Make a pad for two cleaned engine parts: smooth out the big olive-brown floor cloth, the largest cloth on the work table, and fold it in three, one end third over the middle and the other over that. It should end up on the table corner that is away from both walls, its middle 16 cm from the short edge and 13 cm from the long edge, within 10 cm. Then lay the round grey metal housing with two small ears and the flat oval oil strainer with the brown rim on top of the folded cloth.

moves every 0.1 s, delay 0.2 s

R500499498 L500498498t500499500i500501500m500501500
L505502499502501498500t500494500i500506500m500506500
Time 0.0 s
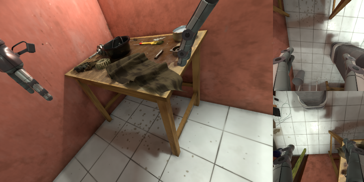C537 R524533295500600500419500558126t500425646i512574647m488574647e578499218 L400541329500600500581500442126t500575645i512426647m488426647e357506247

L513508500506502495500t500488500i500512500m500512500
L520515501510504492500t500489500i500512500m500512500
L525519502512505490500t500490500i500511500m500511500e482533501
R500498499 L528521502514505489500t500493500i500511500m500511500e481539503
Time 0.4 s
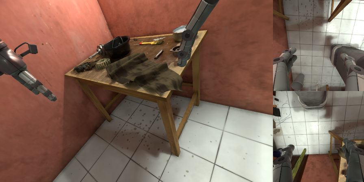C537 R524533295500600500419500558126t500425646i512574647m488574647e578499218 L404543329505600505580499440114t500566646i512435647m488435647e356508246

L530523503515505488500t500495500i500511500m500511500e485536499
L531522503514505488500t500495500i500511500m500511500
L532523503514506488500t500494500i500511500m500511500
L534520505512506490500t500492500i500511500m500511500
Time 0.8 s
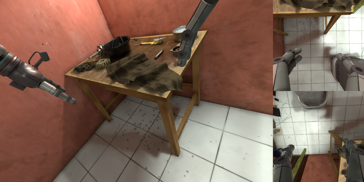C537 R524533295500600500419500558126t500425646i512574647m488574647e578499218 L416553331522595524575499434092t500557646i512449647m488449647e349522245

L537517508509506492500t500491500i500511500m500511500
L542514513505506496500t500491500i500512500m500512500
L547511517501507500500t500491500i500511500m500511500
R501499499 L551509519499507502500t500491500i500505500m500505500
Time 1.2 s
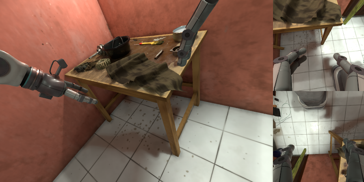C537 R524533295500600500419500558126t500425646i512574647m488574647e578499218 L432562335537586535569500428069t500548646i512462647m488462647e346530245

L552507520498507503500t500491500i500504500m500504500
L548506519498506503500t500489500e526531583
L542504517498506503500t500496499i500506499m500506499e530544576
L539503515498505503500t500498500i500501500m500501500
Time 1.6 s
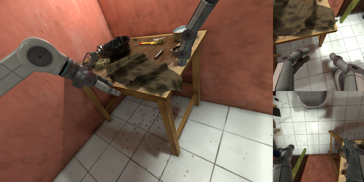C537 R524533295500600500419500558126t500425646i512574647m488574647e577499218 L453566343537588529561500421051t500537646i512469647m488469647e351531272

L536504514497505504500t500497500e548560565
L536504514496505506500e557551558
L540504515496506508500
L543504516495507511500
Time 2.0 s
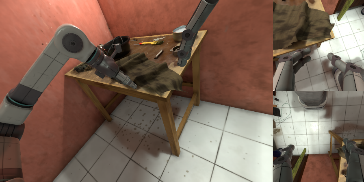C537 R524533295500600500419500558126t500425646i512574647m488574647e578499218 L469569350535591522555499416043t500532646i512471647m488471647e367552301

L545505516493508513500e573508539
R500499498 L545504515492508515500e569490531
L540503514493507514500e561480522
L534503512494506512500e552480515
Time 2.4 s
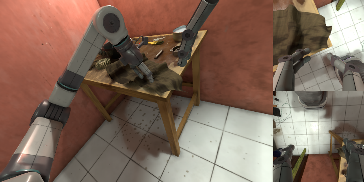C537 R524533295500600500419500558126t500425646i512574647m488574647e577498218 L487572356520597510546499411042t500530646i512471647m488471647e395562320

L528502510496505510500e543482509
L521502508497504507500e533486505
L514500505498502504500e523490503
L506499501499501502500
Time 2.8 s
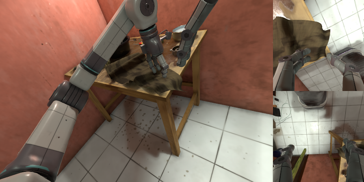C537 R524533295500600500419500558126t500425646i512574647m488574647e577498218 L500574361503600500538499408042t500530646i512471647m488471647e417554327

hold
hold
hold
hold
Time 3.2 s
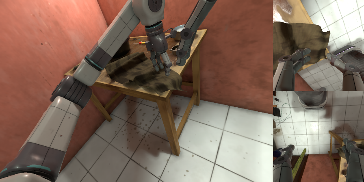C538 R524533295500600500419500558126t500425646i512574647m488574647e577498218 L502574362500600498537498407042t500530646i512471647m488471647e422551327

hold
L501498498
L500497498
L500497498
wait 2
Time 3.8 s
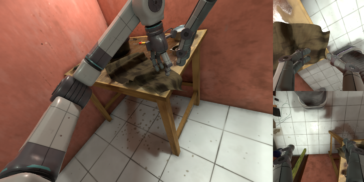C537 R524533295500600500419500558126t500425646i512574647m488574647e577498218 L502573362500600499537499407042t500530646i512471647m488471647e422551327

L501502498
L501512498
L501522499
L501527499
L501526498
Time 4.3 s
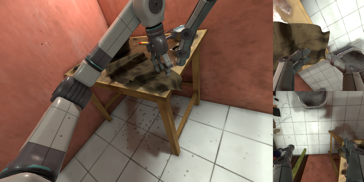C537 R524533295500600500419500558126t500425646i512574647m488574647e577498218 L502576362501600499537499407042t500530646i512471647m488471647e422552327

L500522498
L500516499
L500509499
L501504498
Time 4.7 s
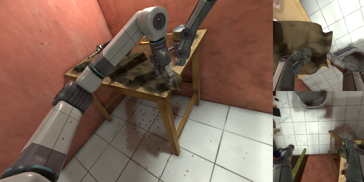C538 R524533295500600500419500558126t500425646i512574647m488574647e577498218 L503587362500600499537499407042t500530646i512471647m488471647e420557327

L500502498
L500502498
L500501499
L500501499
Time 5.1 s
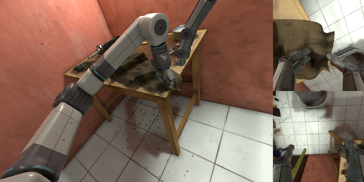C537 R524533295500600500419500558126t500425646i512574647m488574647e577498218 L503591362500600499537499407042t500530646i512471647m488471647e419558327

L500502499
hold
hold
Lt500495500i500504500m500504500
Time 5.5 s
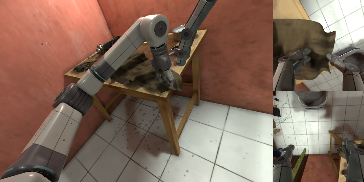C537 R524533295500600500419500558126t500425646i512574647m488574647e577498218 L503591362501600499537499407042t500530646i512471647m488471647e419558327

Lt500494500i500505500m500505500
Lt500494500
Lt500494500i500505500m500505500
Lt500494499i500505500m500505500
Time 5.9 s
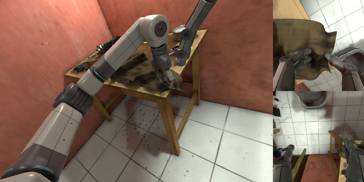C537 R524533295500600500419500558126t500425646i512574647m488574647e577498218 L503591362500600499537499407035t500526646i512474647m488474646e419558327

Lt500494499i500505500m500505500
Lt500494500i500504500m500504500
Li500504500m500504500
Lt500496500i500504500m500504500
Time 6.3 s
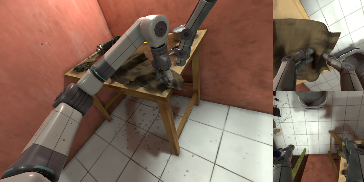C537 R524533295500600500419500558126t500425646i512574647m488574647e577498218 L503591362501600499537499407023t500519645i512479646m488479646e419558327

Lt500495500i500504500m500504500
Lt500495500i500504501m500504501
Lt500495500i500504500m500504500
Lt500495500i500504500m500504500
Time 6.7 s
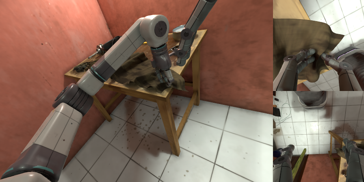C537 R524533295500600500419500558126t500425646i512574647m488574647e577498218 L503591362501600499537499407014t500514645i512483646m488483646e419558327

Lt500495500i500505500m500505500
Lt500495500
Lt500495500i500504500m500505500
Lt500495500i500505500m500505500
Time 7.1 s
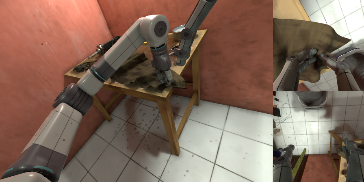C537 R524533295500600500419500558126t500425646i512574647m488574647e577498218 L503591362501600499537499407004t500509646i512488646m488487646e419558327

Lt500499500i500506500m500506500
Lt500500499m500506499
Li500502499m500507499
Lm500507499
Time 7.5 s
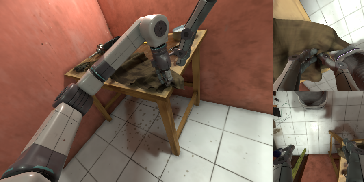C537 R524533295500600500419500558126t500425646i512574647m488574647e577498218 L503591362501600499537499407001t500508647i512490648m488490648e419558327

Lm500507499
Lt500491496i500508497m500506497
Lt500480490i500516493m500514493
Lt500472483i500523489m500521488
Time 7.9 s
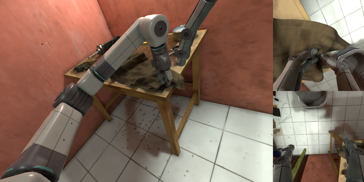C537 R524533295500600500419500558126t500425646i512574647m488574647e577498218 L503591362501600499537499407000t500509646i512490647m488493647e419558327

Lt500472483i500521489
hold
hold
L501500498
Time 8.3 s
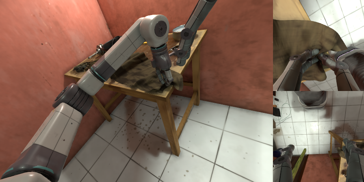C537 R524533295500600500419500558126t500425646i512574647m488574647e577498218 L503591362501600499537499407000t500507645i512494646m488494646e419558327

L506497496
L512495494500499500500
L517492492500498500500t500474483e516492501
L521491490500496500500e519488501
L526492488501494500500e524491501
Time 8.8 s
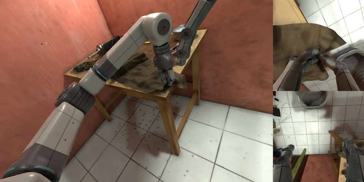C538 R524533295500600500419500558126t500425646i512574647m488574647e577498218 L506591360501600498538498407000t500506645i512494646m488494646e421558327

L530497487501492500500
L533498486500491500500
L534497486500490500500
L534497485501490500500
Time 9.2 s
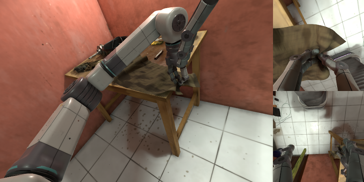C537 R524533295500600500419500558126t500425646i512574647m488574647e577498218 L518589356500600499546499411000t500506645i512494646m488494646e429555328

L534498485501490500500
L533498485500490500500
L531499486500490500500
L528499488501491500500
